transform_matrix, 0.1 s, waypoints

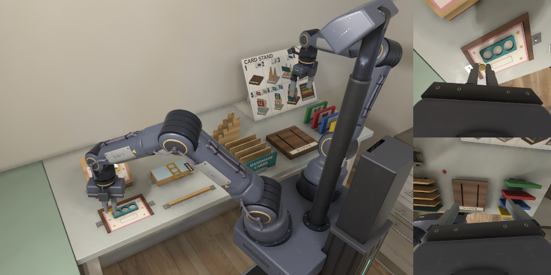R 365 -377 230, 0 0 -100, 0 -100 0, 110. L 435 510 49, 0 1 -100, -65 -76 -1, 16. Base. Camera -367 803 932, 60 -54 -59, -65 -76 2
right matrix: 1.000 0.000 -0.002 0.365 0.000 -1.000 -0.001 -0.377 -0.002 0.001 -1.000 0.230; gripper: 0.110
left matrix: 0.759 -0.651 0.004 0.435 -0.651 -0.759 0.009 0.510 -0.003 -0.009 -1.000 0.049; gripper: 0.016
base: 0.000 0.000 0.000

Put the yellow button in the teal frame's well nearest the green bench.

right matrix: 1.000 0.000 -0.001 0.364 0.000 -1.000 0.000 -0.377 -0.001 0.000 -1.000 0.230
left matrix: 0.793 -0.609 0.003 0.439 -0.609 -0.793 0.007 0.495 -0.002 -0.008 -1.000 0.047; gripper: 0.013
